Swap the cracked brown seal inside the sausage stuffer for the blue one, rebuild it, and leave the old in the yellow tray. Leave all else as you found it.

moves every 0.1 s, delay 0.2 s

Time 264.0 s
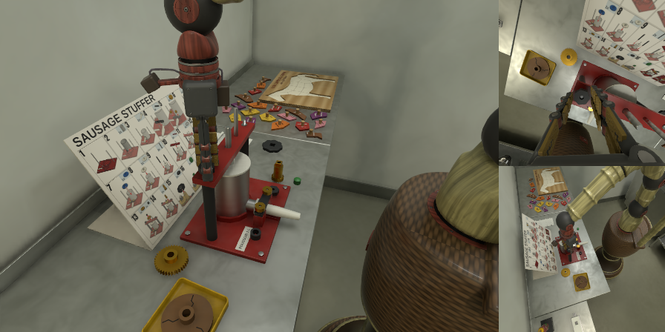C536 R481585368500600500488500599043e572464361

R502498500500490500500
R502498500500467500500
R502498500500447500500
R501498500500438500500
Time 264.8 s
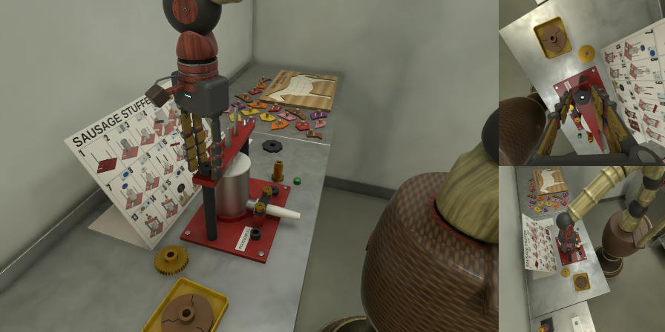C536 R481585368500600501412500547043e572464361

R502499500500436500500
R502499500500436500500
R501498500500436500500
R501498501500436500500
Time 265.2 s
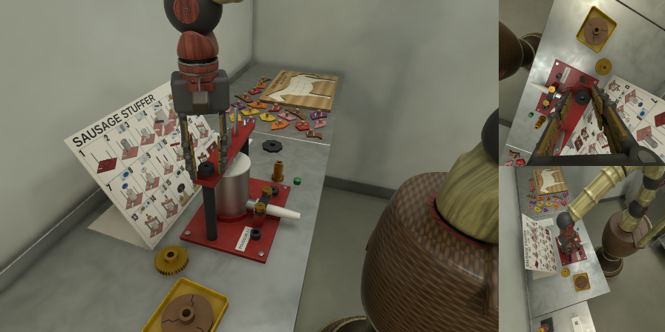C536 R481585368500600501408500460043e573464360

R502498501499436500500
R502498501499436499500
R501498500500436500500
R501499499500436500500
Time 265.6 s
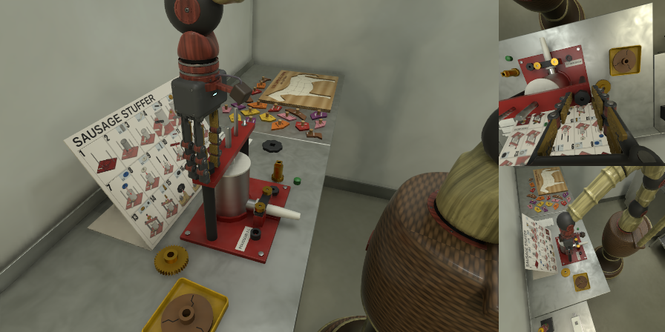C536 R481585368500600500463500407043e573464361

R502499500500436500500
R502498500500436500500
R501498501499437500500
R502498500499437500500
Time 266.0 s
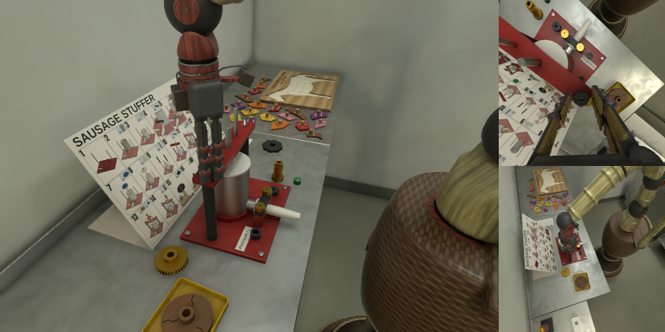C536 R481585368500600500559500420043e573464361

R502498501500436500500
R502498500500436501500
R501498500499436500500
R501498500499436500500
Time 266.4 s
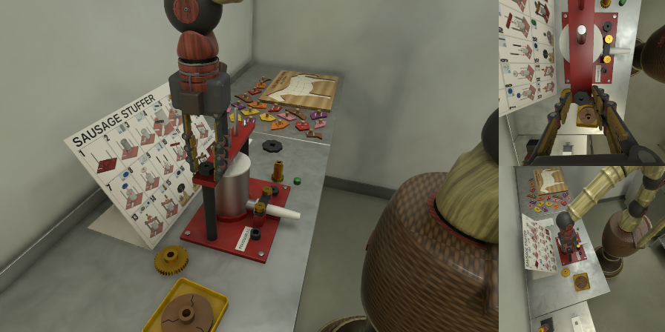C536 R481585368500600500599500485043e573464361

R501498500500436500500
R502499500500436500500
R502498500500445500500
R502498501499468500500
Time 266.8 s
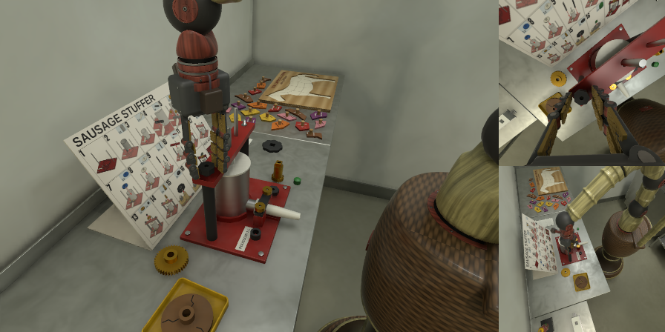C536 R481585368500600500566500576043e572464361

hold
hold
hold
R502499500500500501479
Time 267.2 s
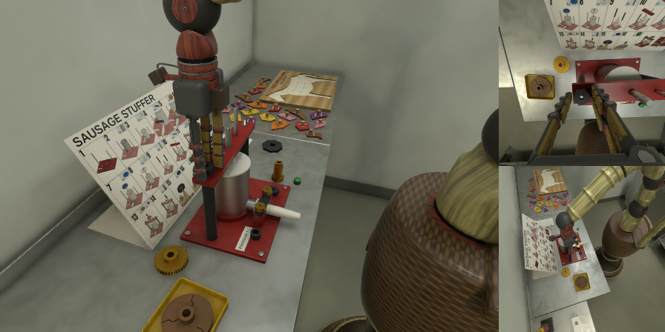C536 R481585368501600500531500595043e572464361

hold
R502498500
hold
R501498500
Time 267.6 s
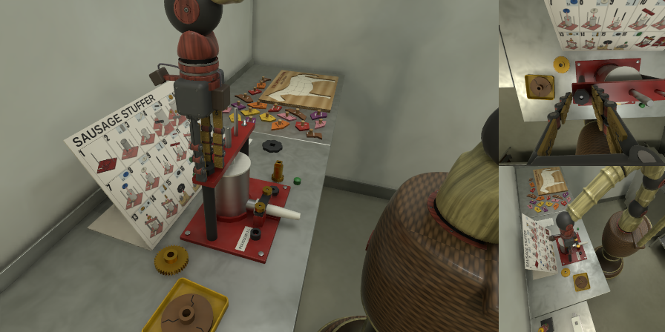C536 R481585368500600500531500595043e573464361

hold
hold
hold
hold
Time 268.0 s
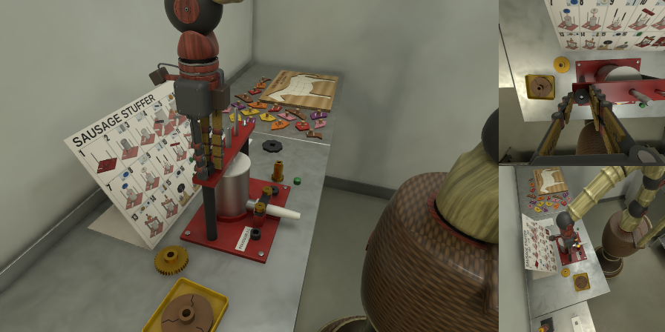C536 R481585368500600500531500595031e573464361

hold
R502498501500502500500
R502498501501518500500
R502498501501540500500
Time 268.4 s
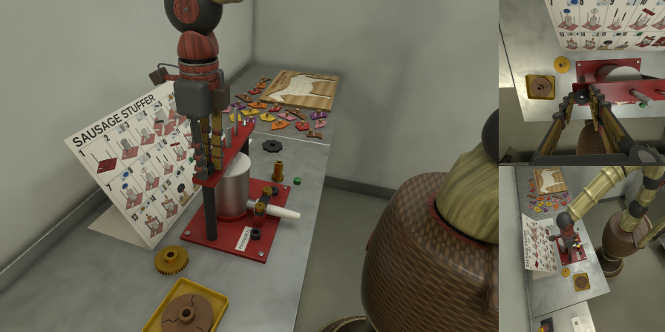C536 R481585368500600500531500595030e573464361

R502498501501554499500
R502498501501557499500
R502498501501558499500
R502498501501558499500
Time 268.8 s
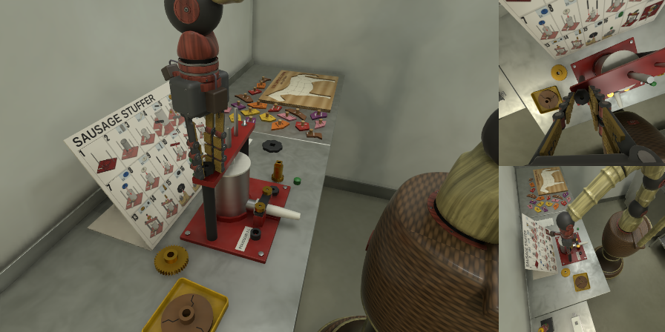C536 R481585368500600500570501572030e573464361

R503498502501558499500
R503498502501558499500
R503498502501558498500
R504498501501558498500
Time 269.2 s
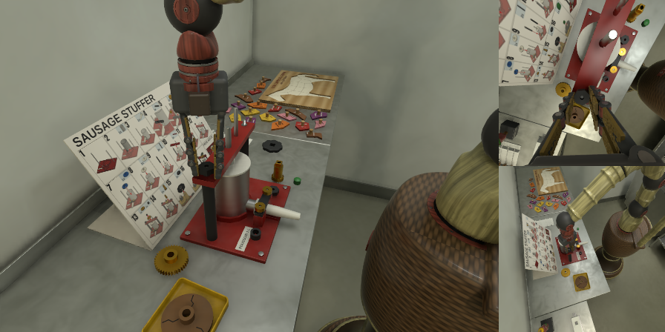C536 R481585368499600500600501500030e573464361

R504498501501558498500
R504498501500558499500
R504498501500558499500
R505498501500558499500
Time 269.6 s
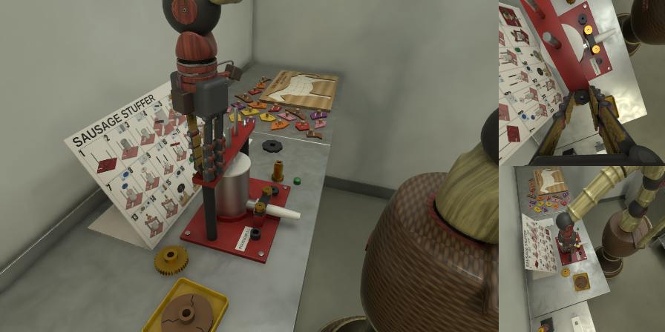C536 R480586368500600500561500421030e573464361

R505498500500558499500
R505498500500558499500
R505498500500558499500
R504498500500558499500
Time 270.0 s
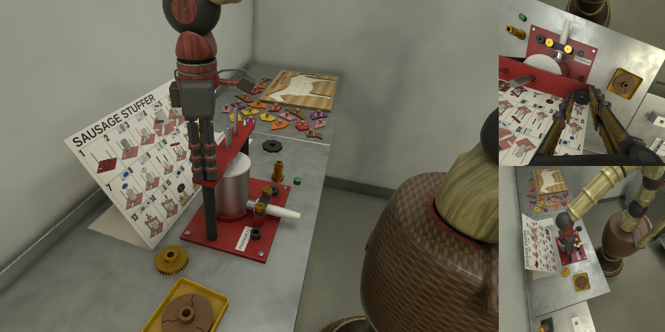C536 R480586368500600500495500400030e573464361

R504498499500558498500
R504498499500558498500
R504498499500558499500
R504498499500558499500
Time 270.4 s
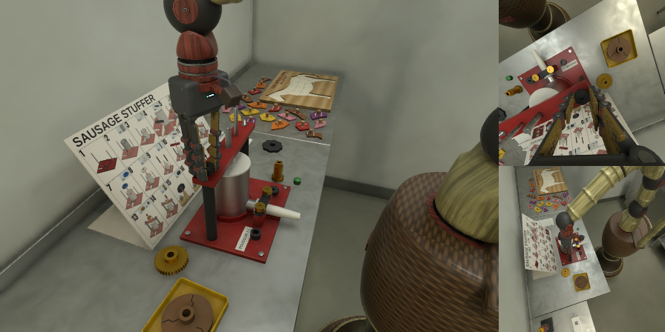C536 R480586368500600500425500434030e573464361

R503498499500558499500
R503498499500558499500
R503498499500558499500
R502498499500558499500
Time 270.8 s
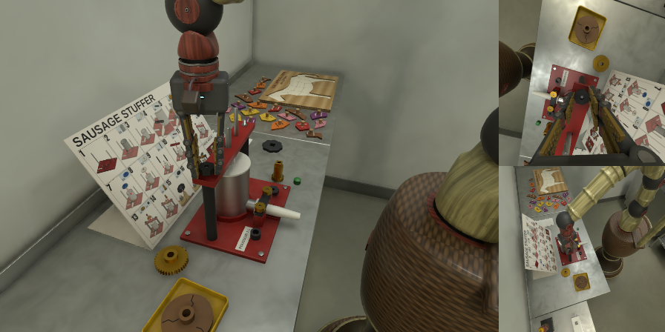C536 R481586368499600499402499519030e573464361

R502498499500558499500
R502498499500558499500
R502498499500548499500
R501498500500536499500
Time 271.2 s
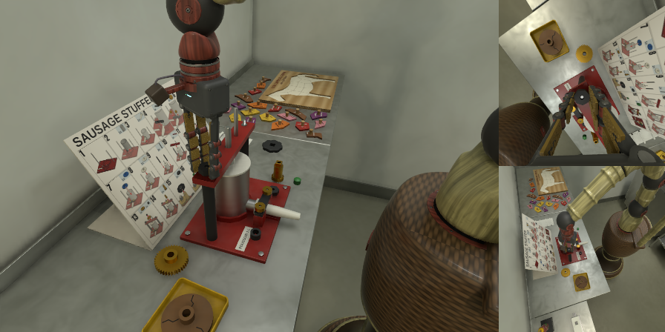C536 R481586368499600500446500584030e573464361

R501498500500520499500
hold
hold
R502498500500500500513
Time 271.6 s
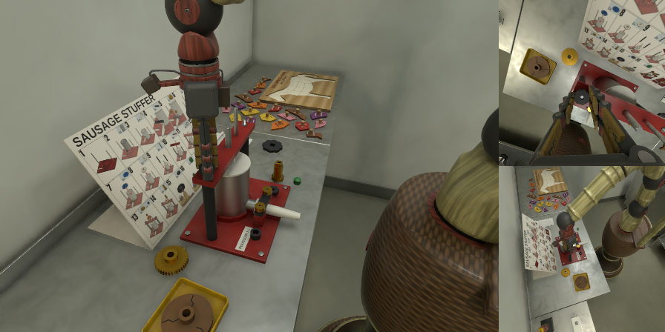C536 R481586368500600500486500599030e572464361

hold
hold
hold
hold
hold
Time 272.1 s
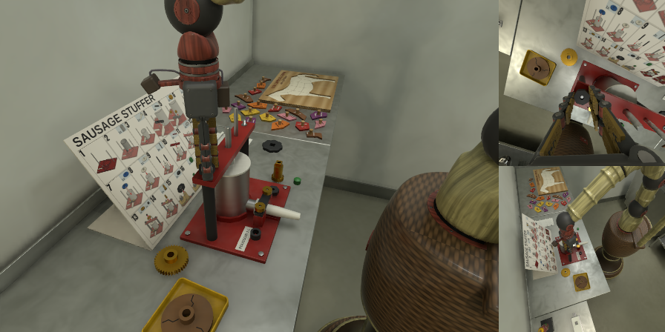C536 R481586368500600500487500599033e572464361

hold
hold
R501499501500499500500
R501499500500480500500
R501498500499456500500
